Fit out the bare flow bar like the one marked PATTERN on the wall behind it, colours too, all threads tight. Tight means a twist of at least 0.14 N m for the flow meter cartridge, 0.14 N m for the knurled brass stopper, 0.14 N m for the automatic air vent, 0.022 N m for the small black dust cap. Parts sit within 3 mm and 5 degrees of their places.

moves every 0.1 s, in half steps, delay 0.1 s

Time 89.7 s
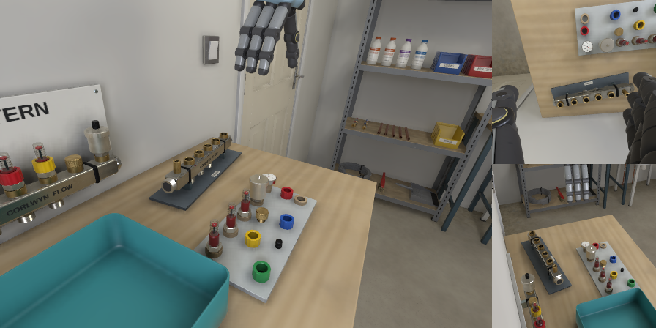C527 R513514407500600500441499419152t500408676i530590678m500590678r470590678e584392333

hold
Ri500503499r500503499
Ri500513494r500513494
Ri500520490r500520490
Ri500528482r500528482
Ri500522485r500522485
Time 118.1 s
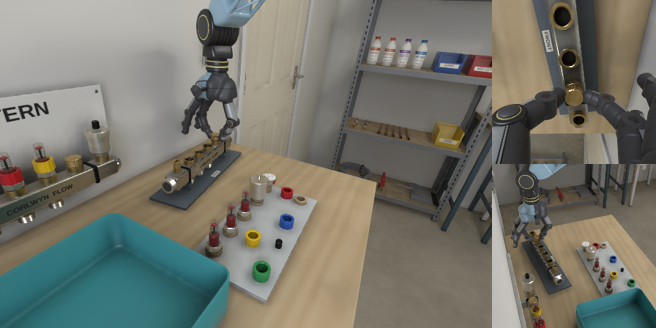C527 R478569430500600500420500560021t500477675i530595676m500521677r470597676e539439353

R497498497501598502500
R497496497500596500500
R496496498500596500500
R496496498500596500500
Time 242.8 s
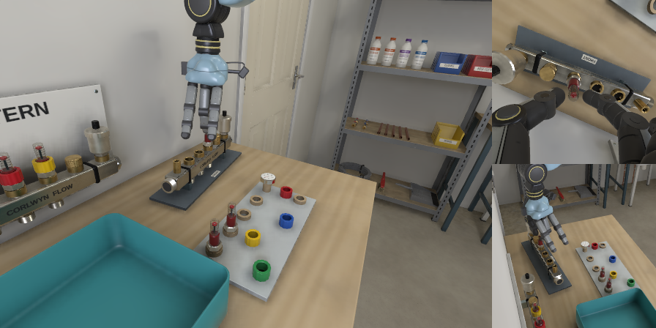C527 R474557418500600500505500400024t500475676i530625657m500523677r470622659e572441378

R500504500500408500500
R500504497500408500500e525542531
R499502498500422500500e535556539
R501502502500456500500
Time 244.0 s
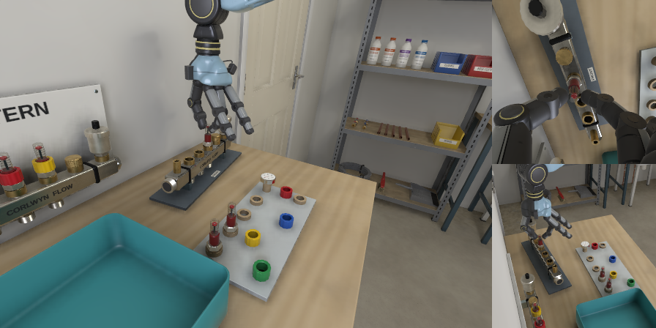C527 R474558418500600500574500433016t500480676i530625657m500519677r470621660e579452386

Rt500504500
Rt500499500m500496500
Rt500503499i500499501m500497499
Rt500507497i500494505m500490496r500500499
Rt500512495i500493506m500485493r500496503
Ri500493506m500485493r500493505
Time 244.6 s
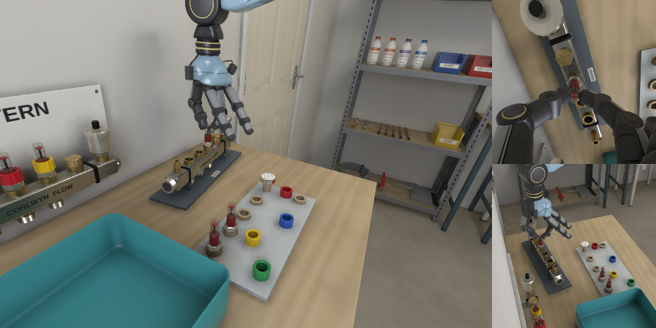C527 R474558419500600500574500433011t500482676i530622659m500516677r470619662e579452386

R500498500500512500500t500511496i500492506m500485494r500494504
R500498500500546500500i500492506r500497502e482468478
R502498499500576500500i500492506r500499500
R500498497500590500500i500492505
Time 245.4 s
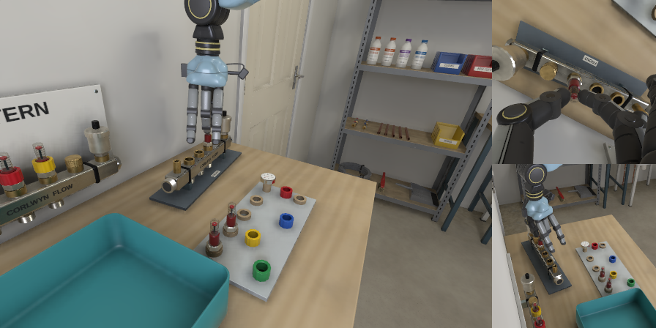C527 R474558419500600500496500400010t500483675i530604672m500515677r470602674e573443380

R500500497500594500500i500495502
R500500497500594500500
R500500497500592500500i500497501
R500500497500592500500i500496502e481482480
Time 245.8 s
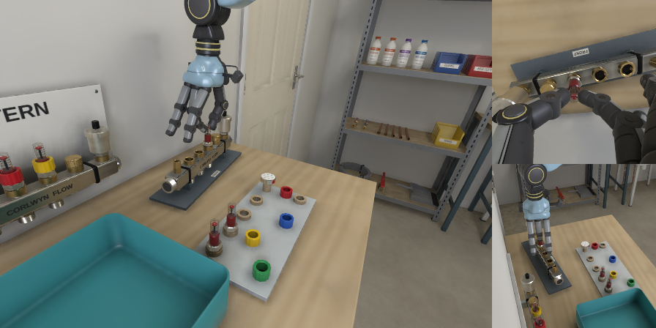C527 R474558419500600500434500425009t500483676i530598675m500515677r470602674e569439375

R500500497500592500500
R500500497500594500500
R500500497500596500500
R500500497500596500500
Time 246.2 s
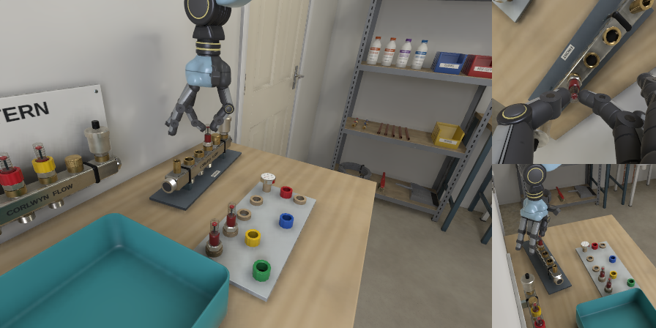C527 R474558419500600500401500483009t500483676i530595677m500515677r470602674e565435370

R500500497500596500500e477486475
R499498498500598500500
R499498498500598500500
R499500498500596500500
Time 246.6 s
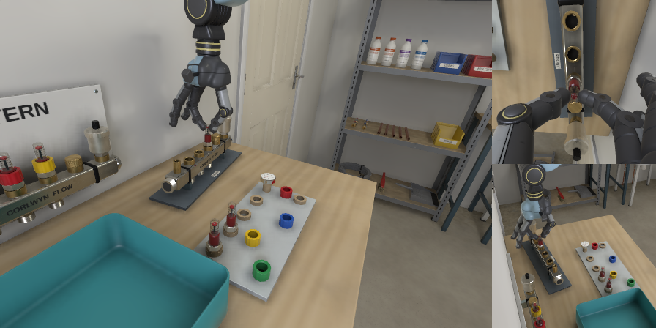C527 R474558419500600500414500551009t500483676i530594677m500516677r470602674e560432365

R499500498501596502500
R499498498501590502500e480490475
R499498498500558500500
hold
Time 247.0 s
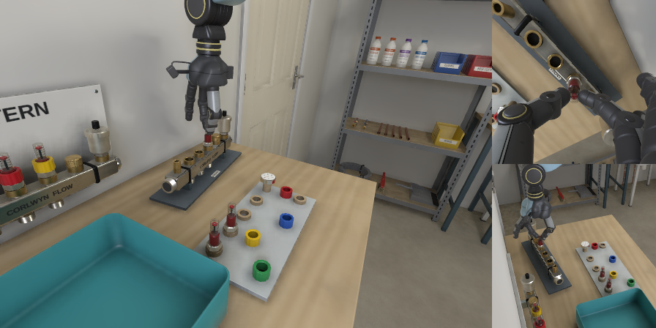C527 R474558418500600500463500593010t500483675i530594677m500516677r470602674e554430359

hold
hold
Rt500506498m500492497r500503498
Rt500499500m500499500r500501500
Rm500501500
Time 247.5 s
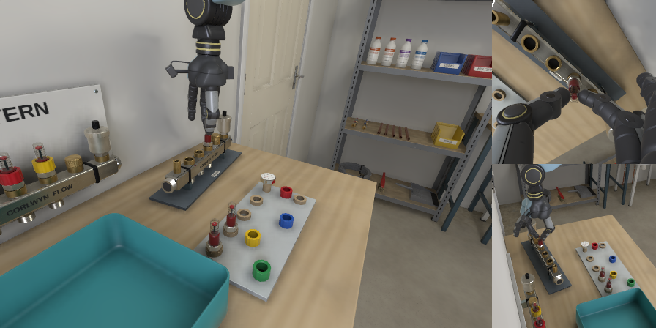C527 R474558418500600500467500594010t500483676i530594677m500516677r470601675e554430359

Rt500499500
R500500500m500501500
Rt500499500i500502499
Rt500494500i500507497m500505500r500505497
Rt500489500i500517491m500509500r500513491
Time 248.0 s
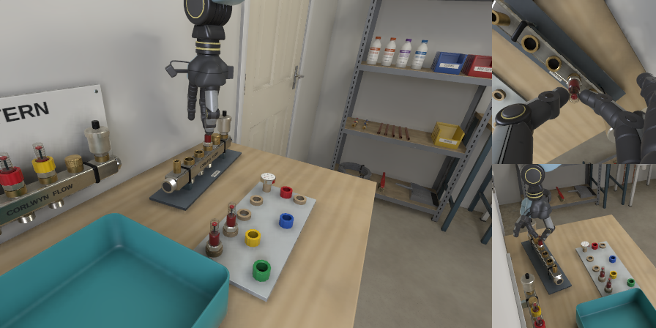C527 R474558418500600500466500594014t500481676i530595676m500518678r470602674e554430359

Rt500487500i500522486m500511500r500515489
Rt500491500i500520486r500510493
Ri500513490r500511491
Rt500499500i500508493r500508493
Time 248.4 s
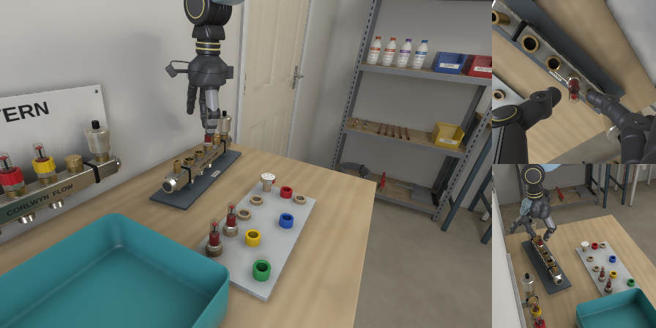C527 R474558418500600500466500594036t500469676i530618663m500528678r470617664e554430359

R500498500500522500500i500505496r500506495
R500498500500560500500
R500496500500590500500
R502496499502600499500r500504497
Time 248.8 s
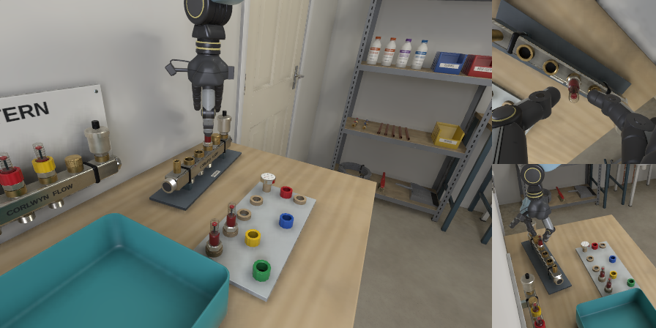C527 R474558418500600500493500600038t500468676i530625657m500529678r470622659e552429357

R500496500500600500500r500502498
R500498500501598502500
R500498500501598502500e476496473
R500496500500598500500
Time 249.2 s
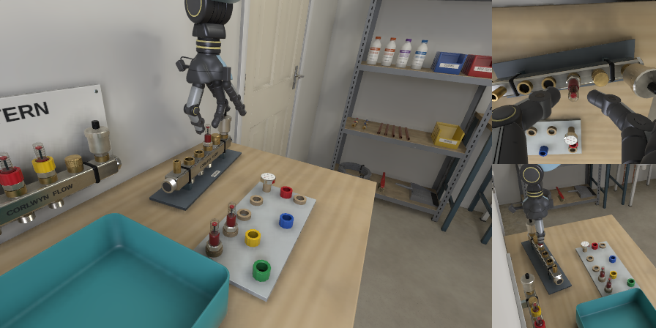C527 R474557418500600500561500579038t500468676i530624657m500529678r470624657e546428350

R500498500500600500500
R500508500502584499500
R500528500502546499500
R500544500500514500500
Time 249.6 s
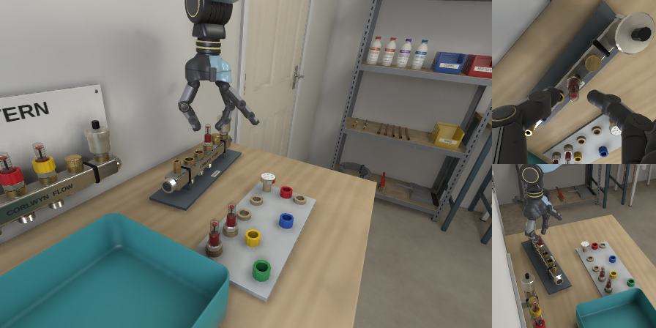C527 R474558418500600500596500527038t500468676i530624657m500529678r470624657e540428345

R501554502
R500548500
R500538497
R500524500
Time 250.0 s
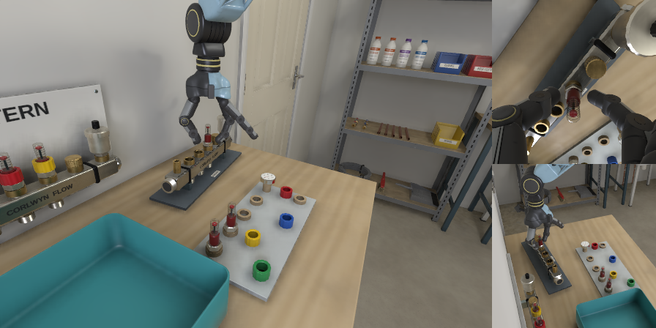C527 R474568418500600500597500525038t500468676i530624657m500529678r470624657e538434346

hold
R500502500
Rt500502500
Rt500505500m500496500
Rt500505500
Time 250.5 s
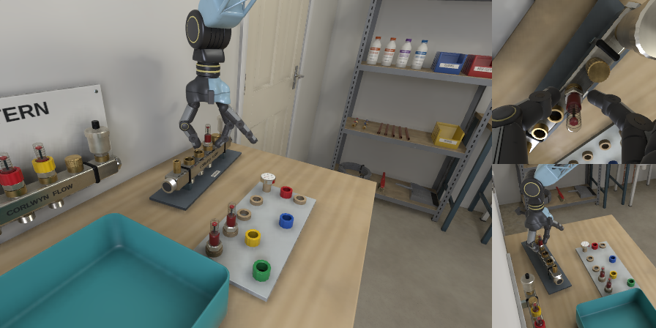C527 R474571418500600500597500525037t500469676i530624657m500529678r470624657e537435347

Rt500505500m500496500
Rt500505500m500496500
Rt500505500m500496500
Rt500505500m500496500
Rt500501500m500496500
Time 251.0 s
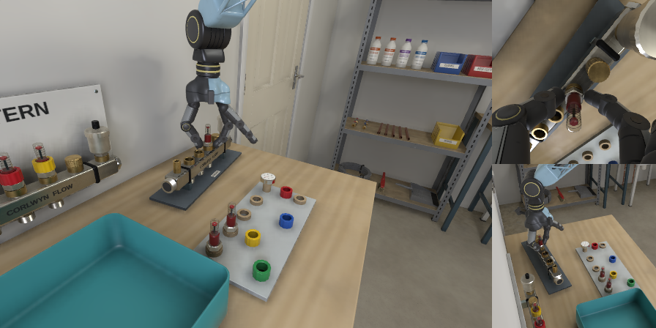C527 R474571418500600500597500525025t500475676i530624657m500524678r470624657e537435347

Rt500501499m500500501
Rt500508497i500498502m500490496r500498502
Rt500516494i500495505m500478491r500493506
Rt500523490i500493506m500468484
R500500500500502500500i500492507m500470486r500492506
R500500500500528500500t500522491i500492506r500492506e496500495
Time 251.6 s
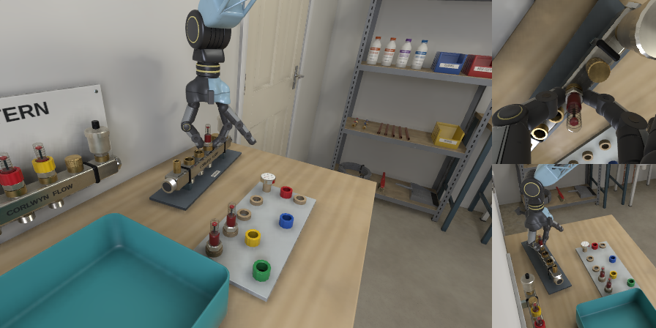C527 R474571418500600500597500525019t500478676i530620661m500520677r470619662e537435347

R500498500500560500500i500492506r500492506
R502498499500580500500i500493505r500492505
R502498499500584500500r500492505
R502498499500578500500r500492505
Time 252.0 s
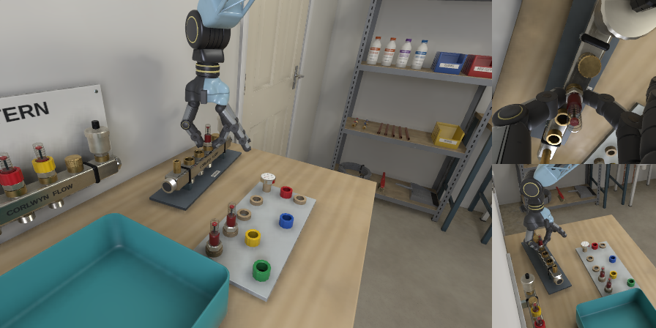C527 R474571418500600500599500490019t500478675i530608670m500520677r470610668e534436344

R500498500500568500500i500501499r500492505
R500498500501558502500
R500498500501548502500
R500498500500530500500
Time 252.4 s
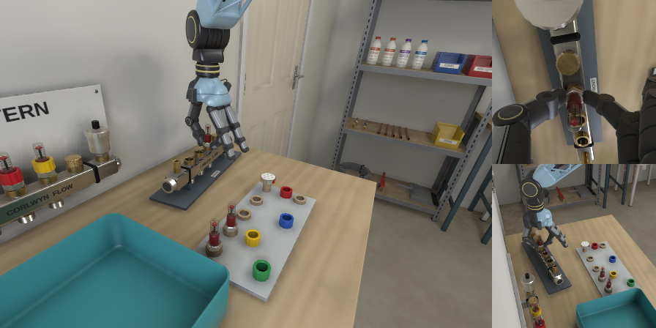C527 R474571418500600500582500443019t500478675i530604673m500520677r470601674e530437340

R501498502500514500500
hold
hold
Rt500513495i500503498m500481493
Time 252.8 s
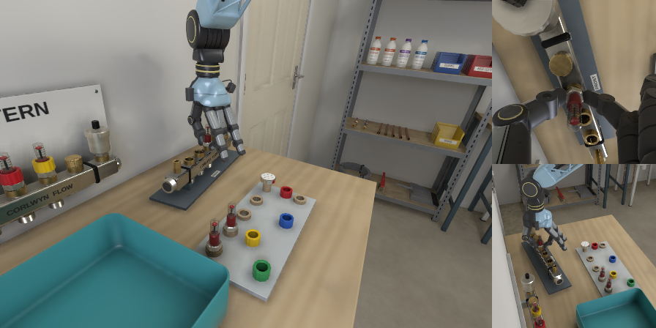C527 R474571418500600500575500433020t500478676i530603673m500521677r470600674e528438339

Rt500502499i500501500m500496499
Rt500499500m500501500
hold
Rt500499500
Rm500500499
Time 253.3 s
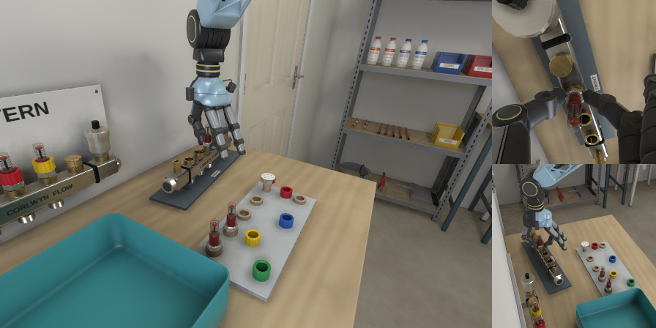C527 R474570418500600500574500433024t500476676i530603673m500523678r470600674e529438339

Rt500496500i500501500m500503500r500503498
Rt500492499i500511493m500508500r500513492
Rt500491500i500515489m500508501r500518488
Rt500495500i500511492m500504501r500518487
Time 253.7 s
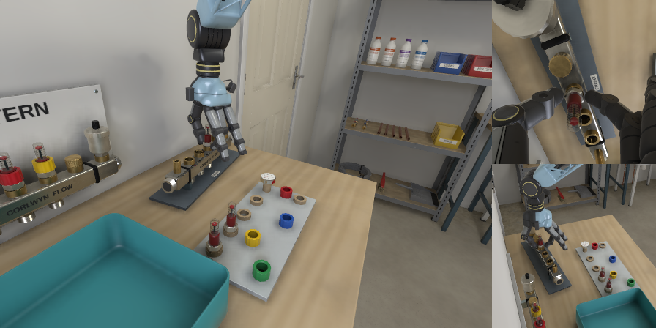C527 R474571418500600500574500432033t500471676i530609670m500528677r470607670e529438339

Ri500508494r500512490
Ri500508493m500499500r500508493
R500494500i500507494r500505496
R500478500
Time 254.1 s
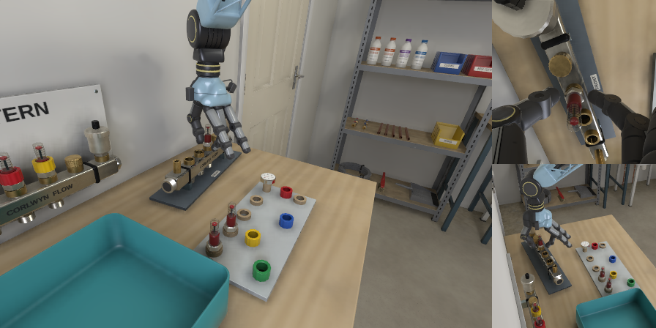C527 R474571418500600500574500432039t500468676i530620661m500530678r470622659e528438339

R502458499i500505496
R502438499i500502498e518468490
R500436500e518468490
R500450500i500502498e512476493
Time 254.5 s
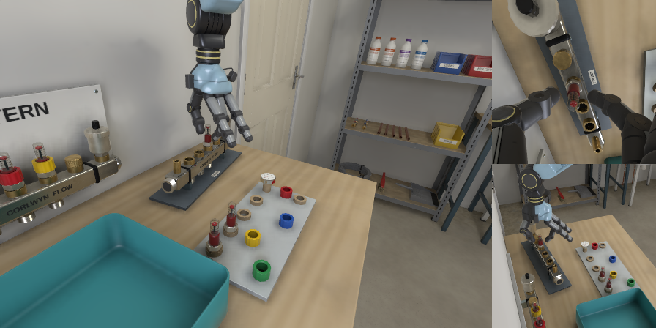C527 R474561418499600500574500432039t500468676i530623658m500530678r470624657e531433337

R502464493499490498500t500503500i500502498m500497500e511478491
R508462475499464498500t500505500m500495500e523462487
R516458450500438500500e536442478
R524470423500418500500t500501500m500498500e545430470
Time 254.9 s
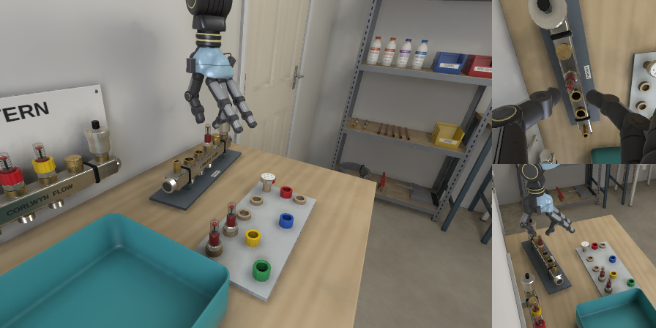C527 R475552415500600500584500446033t500471676i530622659m500527678r470624657e534427335

R529488406500406500500t500507498i500501499m500490497r500497503e548432471
R530500398499402498500t500502500i500503497m500499500r500500499e550436472
R531506396499402498500t500504499i500502498m500494498r500499501e548444476
R531512396499402498500t500499501i500505496m500503502r500501499e544452482
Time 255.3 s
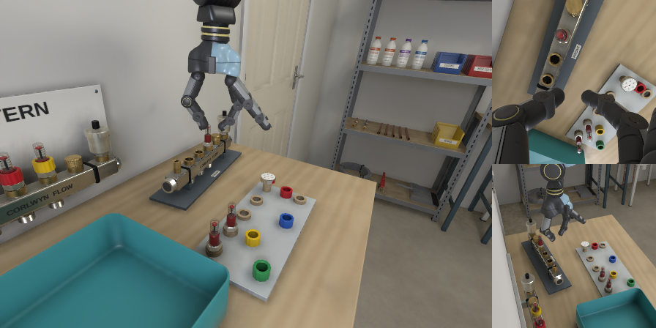C527 R481550395499600500599500510023t500475675i530621660m500521677r470623659e544413329

R533518398499402498500m500503501r500504496e543460486
R534522400499404498500i500504497r500503497e538466489
R531526399499404498500i500501499r500503497e535472492
R529530401499402498500r500504496
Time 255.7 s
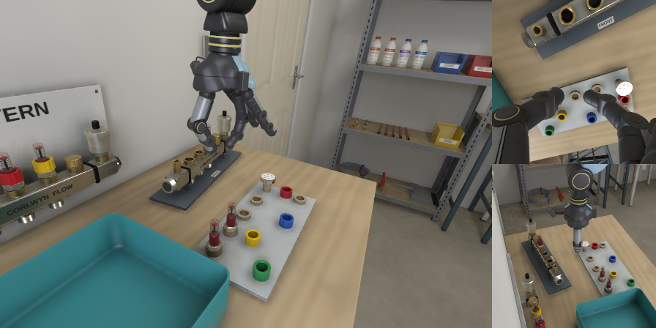C527 R488554374500600501569500573027t500474676i530625656m500524678r470622659e553404325

R529534406499406498500r500504496
R528536415499414498500i500502498
R522538430497424500500
R515538452497440500500r500503497
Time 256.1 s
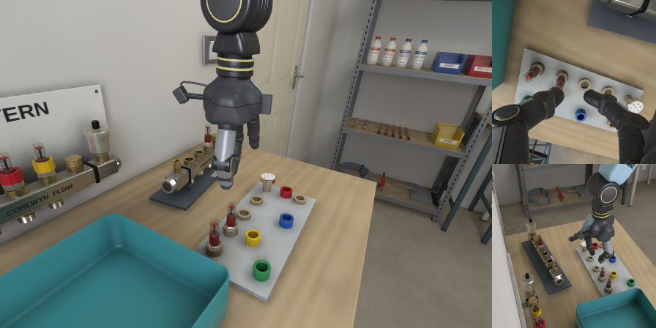C527 R493561355500600501509499600028t500474676i530623659m500524678r470622659e557400324

R508530472499460498500
R503516487500482500500r500503497
hold
hold
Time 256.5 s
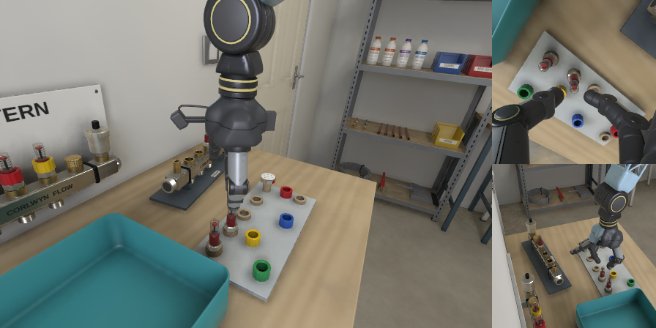C527 R495566350500600500484500599028t500474676i530623659m500524678r470621660e556402326

hold
R501518502r500503497
R501534502
R501538502
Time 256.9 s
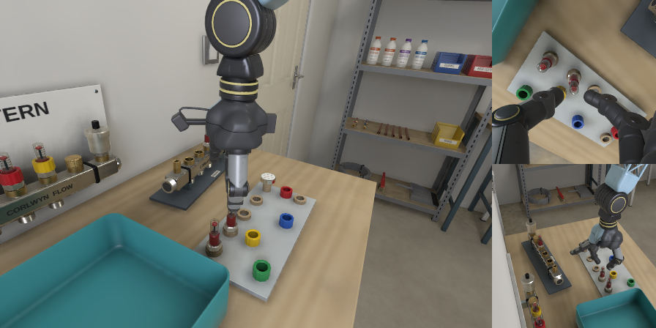C527 R495569350500600500485500599028t500474676i530623659m500524678r470621661e556403326

R500528500r500503497
R502514499
hold
R500500500r500503497
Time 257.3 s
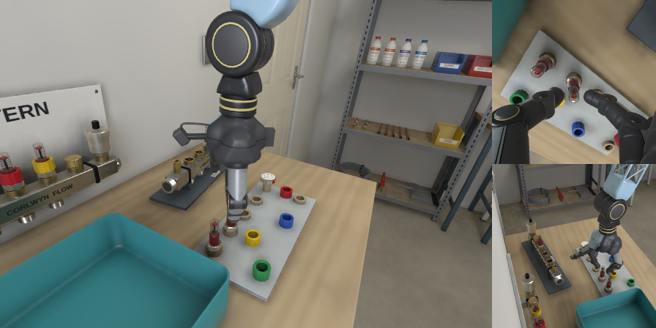C527 R495574350500600500485500599028t500474676i530623659m500524678r470619662e552406328

Rt500502500i500502498m500498500r500506495
Rt500505500m500495500
hold
R500500500t500505500m500495500
Rt500505500m500495500
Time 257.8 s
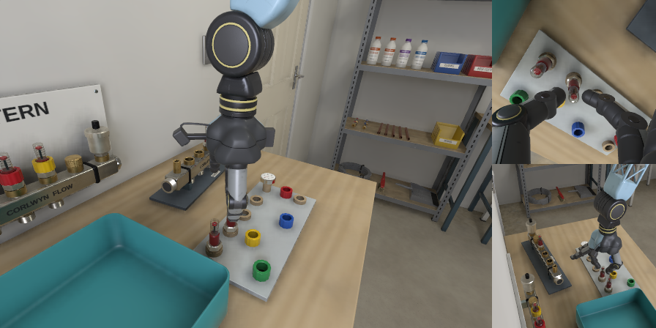C527 R495574350500600500485500599021t500477676i530622659m500521678r470623658e552406328

Rt500505500m500495500
Rt500505500m500495500
Rt500501500m500499500
Rt500504498i500501499m500493497r500499500
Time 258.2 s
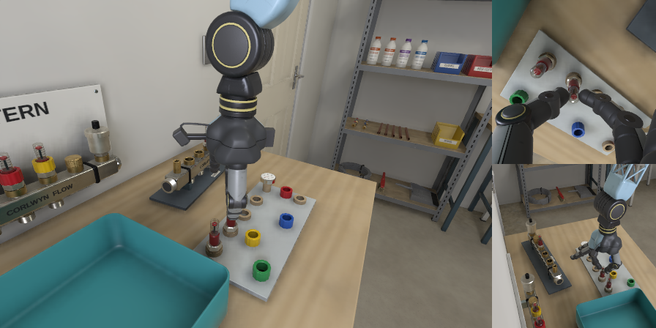C527 R495574350500600500485500599012t500481676i530622659m500517678r470624658e552406328

Rt500508496i500497502m500486494r500495504
Rt500511495i500493506m500482492r500492507
Ri500492506r500492506
Ri500494505r500494504
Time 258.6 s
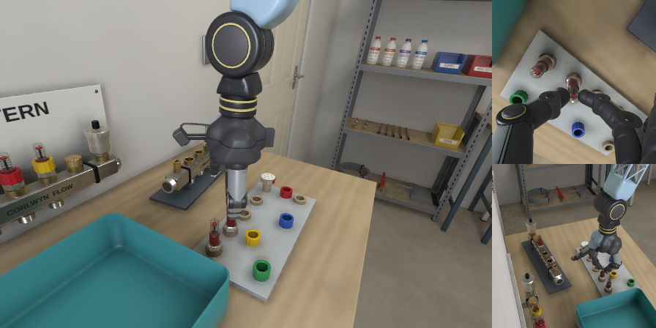C527 R495574350500600500485500599010t500482675i530617664m500515678r470617664e552406328

Rt500510496i500495504r500495504
Ri500494504r500493505
R500496500i500496503r500493505
R500484500i500498501r500497502
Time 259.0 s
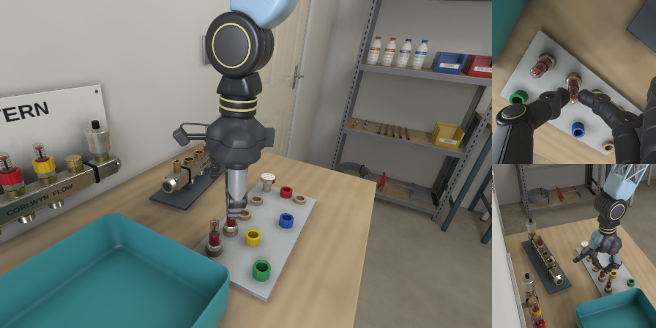C527 R495574350500600500485500599010t500483675i530607671m500515678r470609670e552406328

R498470501500496500500
R498466507500474500500
R494468518499448498500e535494530
R487470531499424498500e539502551
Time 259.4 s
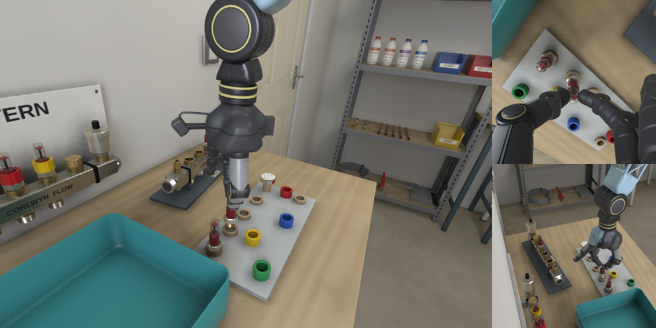C527 R495568351500600501473499596009t500483675i530603673m500515678r470604673e555404327

R482470541500410500500
R480472542500404500500
R480476542500406500500
R480478545499406498500
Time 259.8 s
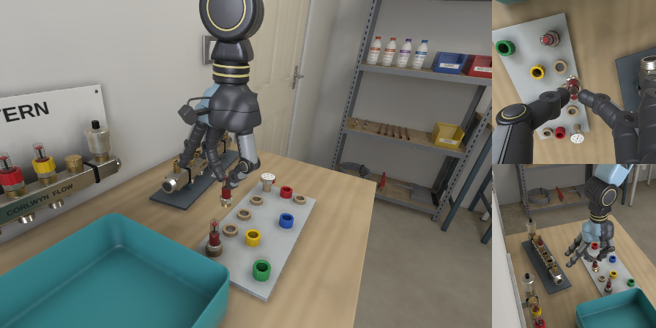C527 R491562359500600501420500560009t500483675i530603674m500515678r470604673e563405338

R480480545499406498500
R480480545500408500500
R480482545498410501500e531530560
R480482545500410500500e531534560
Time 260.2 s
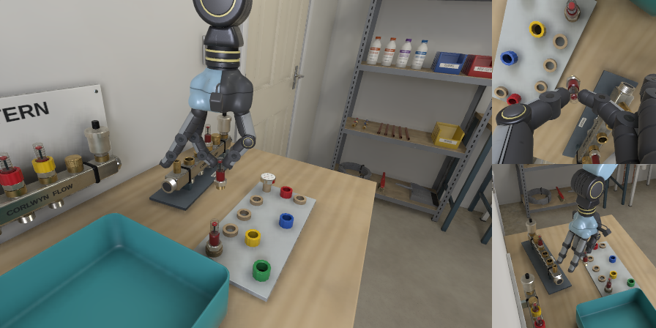C527 R487558368500600500400500497009t500483675i530603674m500515678r470604673e569409349

R480484545500410500500
R480484542500412500500
R480484542500412500500
R482486544500414500500
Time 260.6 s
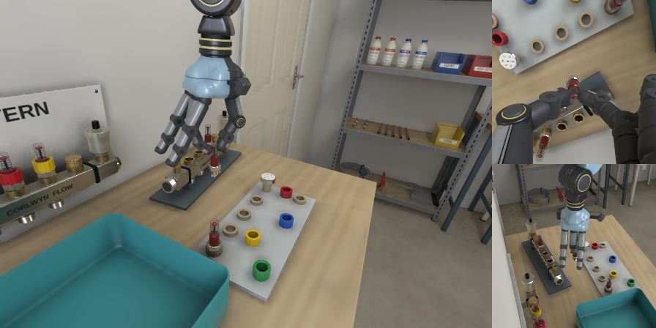C527 R483554378500600500422500438009t500483675i530603674m500515678r470604673e575416361

R479488543500414500500
R480488542500414500500e516544544
R480488542500414500500e516546544
R482488544501416502500e513544538
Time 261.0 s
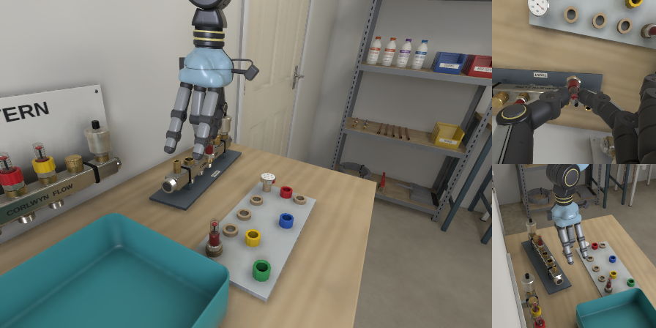C527 R479551387500600499474500404009t500483675i530603674m500515678r470604673e578425370

R480490542501418502500e510544534
R481492539500418500500e505546532
R480492542500418500500e501546530
R482494544500418500500e500546528
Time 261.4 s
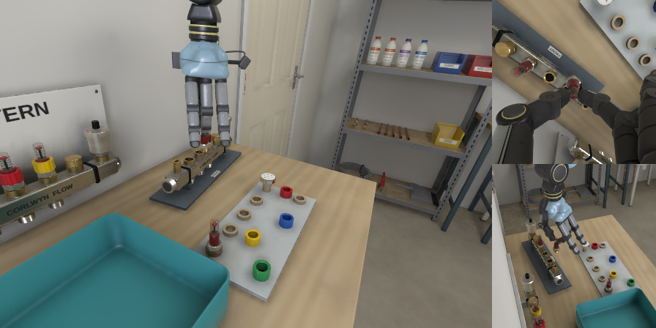C527 R475549396500600499533499406009t500483675i530603674m500515678r470604673e580435378

R482498541501418502500e498546525
R482502541501420502500e495546522
R484510534501426502500e494544521
R488516526502436499500e493540516
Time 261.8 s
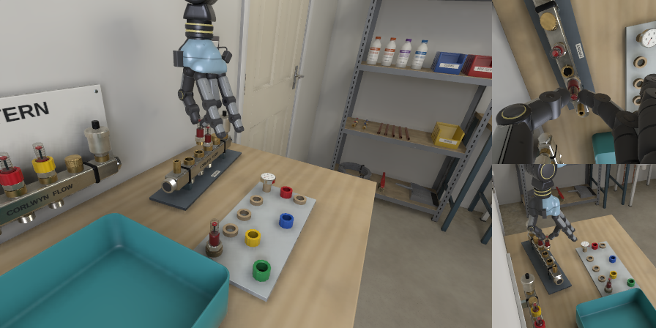C527 R471549405500600499580500440009t500483675i530603674m500515678r470604673e580445383

R495514512502460499500
hold
hold
hold
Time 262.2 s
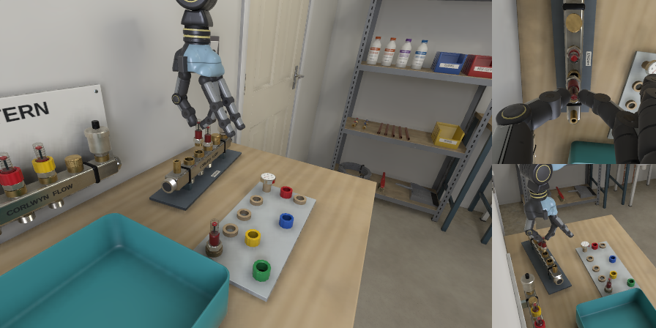C527 R470551407501600500592499461009t500483675i530603674m500515678r470604673e579451386

R500508500
R503516500501500502500
R502522499
R502520499
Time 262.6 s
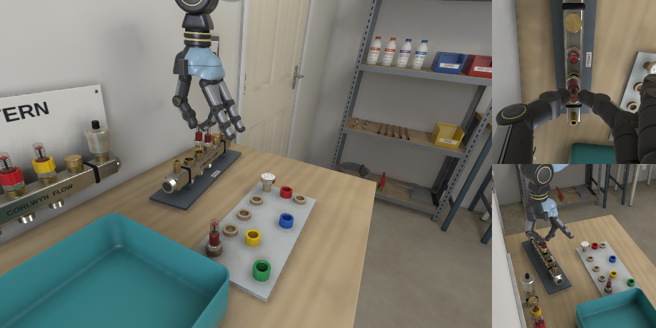C527 R470553407500600500592500461009t500483675i530603674m500515678r470604673e579451386

R500516500
R500512500
R500506500
R500504500500506500500
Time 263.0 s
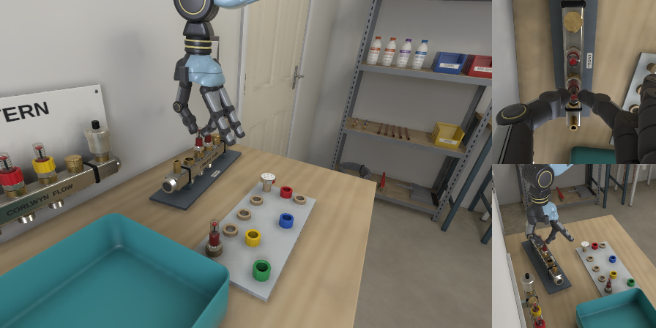C527 R470557407500600500592500460009t500483675i530603674m500515678r470604673e579452386

R500502500500536500500e491482489
R502502499500568500500e480462475
R502502499500586500500e467440457
R500502500500590500500e466444456
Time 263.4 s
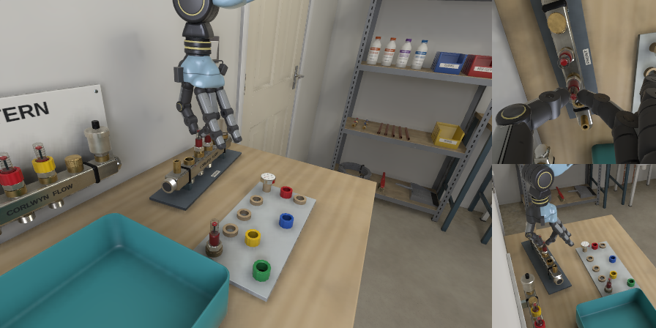C527 R470557407500600500575500433009t500482675i530603674m500514677r470604673e577449384

R501500502500592500500
R501500502500592500500
R501500502500592500500
R503500500500594500500
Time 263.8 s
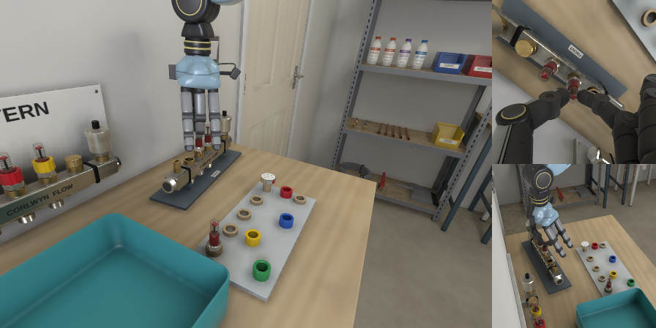C527 R470557407500600500518500402009t500482675i530603674m500515677r470604673e570439376

R502500499500594500500
R502500499500594500500e482480476
R502500499500596500500
R502500499500596500500
